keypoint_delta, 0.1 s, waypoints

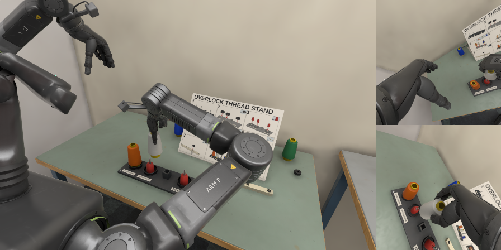R -124 407 659, 0 100 0, -20 0 98, 39, tips 15 18 124, 24 73 125, 7 72 126, -10 43 56, -22 42 51. L -298 154 697, 0 100 0, -32 0 -95, 96, tips 15 12 123, 21 -106 124, 4 -106 125, -13 -107 122, -28 -104 102. Base. Camera 1333, 1 47 88, 100 -1 0

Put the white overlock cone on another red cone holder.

R477499504496500512502500486t502523495i498488497m499489496r500500500l501499500 L500500500
